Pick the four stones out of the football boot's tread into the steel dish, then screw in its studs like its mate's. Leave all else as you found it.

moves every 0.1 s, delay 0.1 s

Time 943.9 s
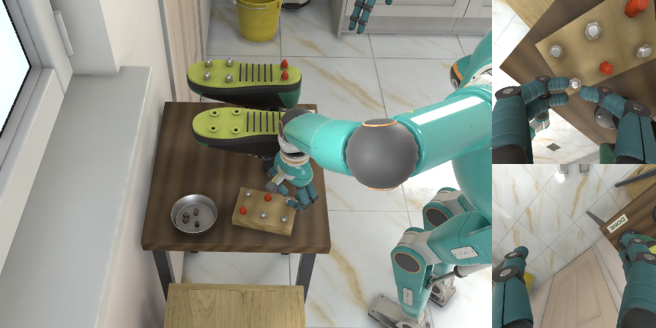C551 R576678519500600499435500424126t500425646i512574647m488574647e630633567 L523731418500600500427500569013t500516629i512486631m488485631e544627362

L499507500
L500505500
hold
L499501500
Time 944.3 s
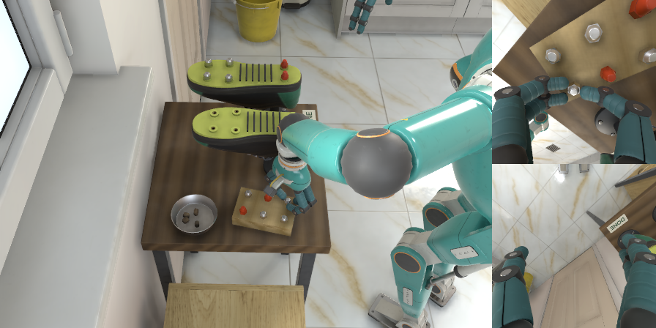C551 R576678519500600499435500424126t500425646i512574647m488574647e630633567 L522734418500600500427500569013t500516629i512486631m488485631e543631361

hold
hold
Lt500495500i500505500m500504500
Lt500494500m500505500
Li500505500m500505500
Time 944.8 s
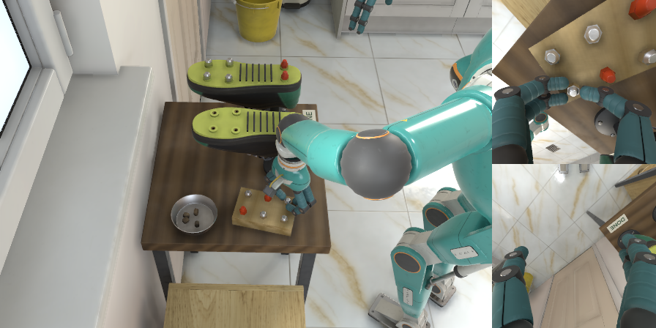C551 R576678519500600499435500424126t500425646i512574647m488574647e630633567 L522734418500600500427500568013t500516629i512486631m488485631e543632361

Lt500501500i500506500m500505500
Lm500505500
Lt500500499i500501499m500501499
Lt500495497i500501498m500501498
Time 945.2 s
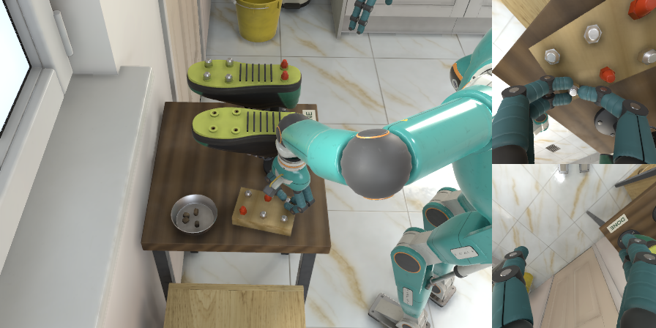C551 R576678519500600499435500424126t500425646i512574647m488574647e630633567 L522734418500600500427500568006t500514630i512492632m488491631e543632361

Lt500492496i500503497m500502498
Lt500492495i500505496m500505497
L500498500t500493496
L500496500t500493497i500506497m500506497
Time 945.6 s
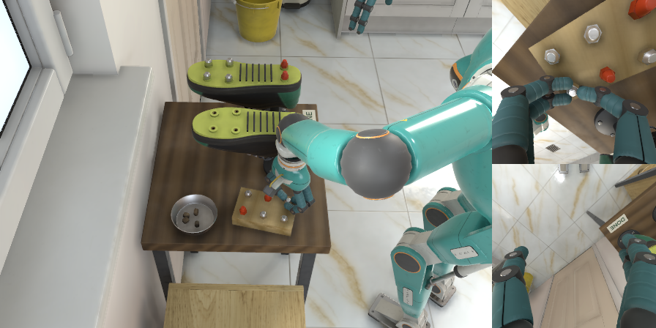C551 R576678519500600499435500424126t500425646i512574647m488574647e630633567 L522734418500600500427500568005t500512629i512491631m488490631e543632361

L500493500
L500490500
L500486500
L500484500
